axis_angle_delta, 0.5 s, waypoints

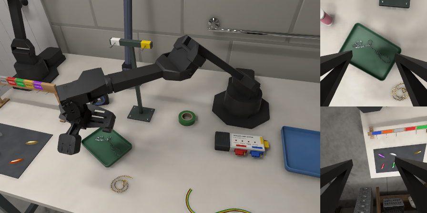R 300 -471 322, -1 -1 -100, 6 100 -2, 66. L 361 54 105, -37 2 -93, 0 100 2, 66. Camera 757 384 626, -69 -24 -68, -28 96 -5

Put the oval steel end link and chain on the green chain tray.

right rotation: 0.16 -0.89 -0.43 0.1
left position: 0.1 0.5 0.2; rotation: -0.16 -0.45 0.88 0.3
